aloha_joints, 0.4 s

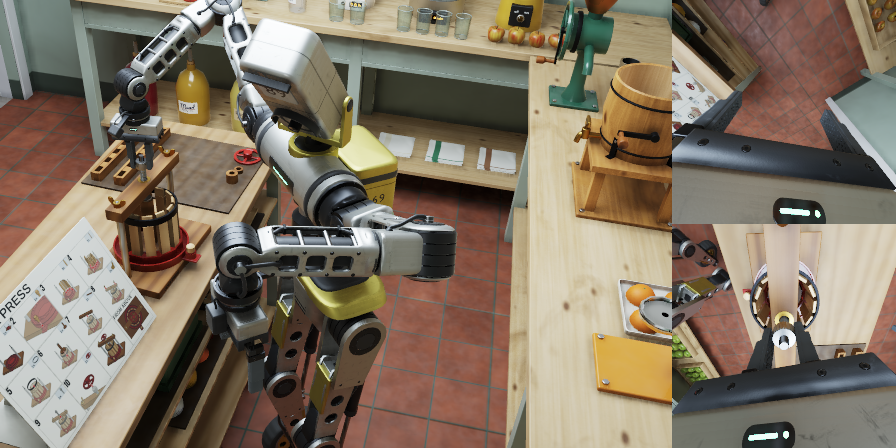R joints 2 132 -14 124 124 -61 141, 308 -381 291, -1 0 -100, 84 -54 -1, 29. L joints -7 119 20 95 120 -98 14, 366 425 427, 0 0 -100, 0 100 0, 110. Torso joints 483. Base. Camera 635 1168 1273, -39 -70 -60, -89 46 5
[-0.125, 2.082, 0.357, 1.659, 2.101, -1.714, 0.252, 1.00, 0.031, 2.308, -0.249, 2.157, 2.157, -1.057, 2.457, 0.26, 0.483, 0.000, 0.000, 0.000]

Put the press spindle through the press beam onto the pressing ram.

[-0.128, 2.085, 0.358, 1.657, 2.102, -1.712, 0.252, 1.00, 0.010, 2.340, -0.258, 2.153, 2.185, -1.022, 2.624, 0.17, 0.482, 0.000, 0.000, 0.000]
